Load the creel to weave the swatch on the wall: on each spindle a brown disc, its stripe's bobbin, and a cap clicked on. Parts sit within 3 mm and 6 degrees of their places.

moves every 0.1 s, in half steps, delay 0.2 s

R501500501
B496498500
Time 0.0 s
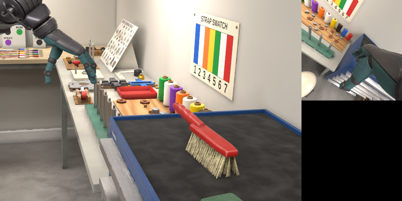C517 R447575530500600501597500525093t515490622i521603619m504605623r487605619l472601598e406532539

B485493500
B472486500
B461480500
B456478500
B457479500
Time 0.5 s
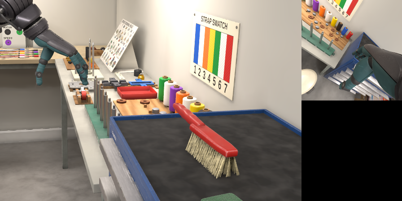C517 R440575524500600500597500525093t515490622i521603619m504605623r487605619l472602598e401532534

B462481500
B473486500
B486493500
hold
hold
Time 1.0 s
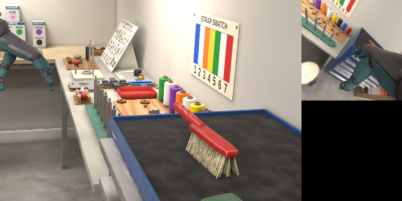C517 R423575509500600501597500525093t515490622i521603619m504605623r487605619l472602598e383532518

hold
hold
hold
R503500503i499500500m500491501r500497501
Ri497500500m500472498r500478503l501490505
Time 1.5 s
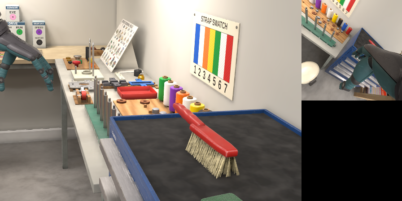C517 R423575509500600501597500525093t515490622i521603619m504605623r487605619l472602598e383532518

Ri495500500m501446483r501449493l503466506
Rm502443468r503434467l507442491
Ri497500500m502460467r503451460l508445473
Rr502475465l506464467
Rm501495490r501494484l504487481
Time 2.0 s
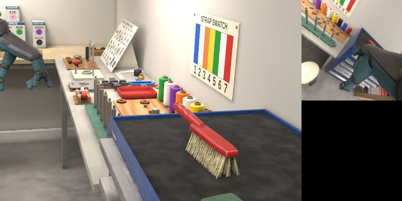C517 R423575509500600501597500525070t515490622i517603619m505546603r489544605l477557601e383532518

Rr501498494
R501494501t500503500i500498501r501499497l502499495
R503476506t500506500i500495502
R505456517t500509500i500492502
R510440538t500510500i500490503
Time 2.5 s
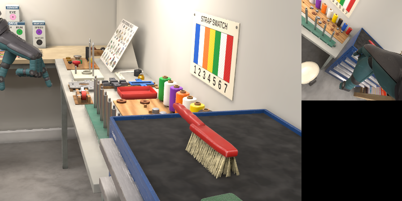C517 R423574510500600501597500525063t515492622i516602619m506537587r491532579l481533573e383531518

R514434560t500510498i499491500
R519444579t500511491i499491495
R522458594t500511487i500491490
R524470602t500509488i500495493
R524478605t499502496i500496493
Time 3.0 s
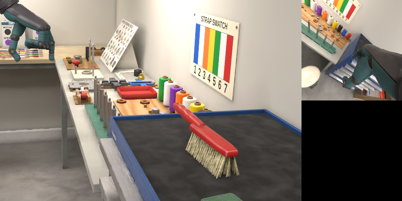C517 R427559524500600500597500525039t515508617i515588619m506537587r492531578l481533571e385519528

R524484605t500502498i500497495
R524490605t501507498i501492499m500499498r500500498l501499499
R526494604t501502498i501499498m500499500r500500499l501500500
R526496606t500502500i500497499m500500499
R524498605t500497499i500502497m500500501r500500501
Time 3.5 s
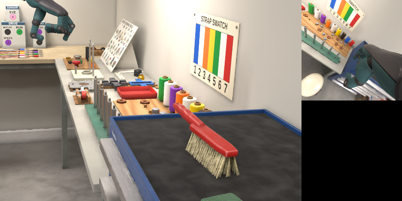C517 R433554553500600500597501525026t516517608i516579610m506536586r492531578l482532570e388515553

R524500605
R526502604
R526506604
R524508605
R524508605503502500500
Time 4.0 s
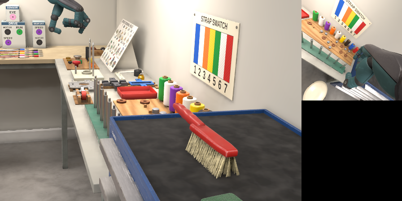C517 R439554582499600500597501525028t516515607i516580608m506536587r492531578l482533570e393515577

R524508605504506499500
R526508604506510497500
R526510604507514499500
R524512602507516499500
R524512602509518497500
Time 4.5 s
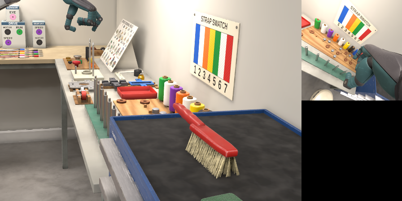C517 R446556611500600502598499519028t516515607i516580608m506536587r492531578l482533570e397517600

R524514602509518497500
R524518602509518497500
R524520599509518497500
R523522601509518497500
R522524599509518497500
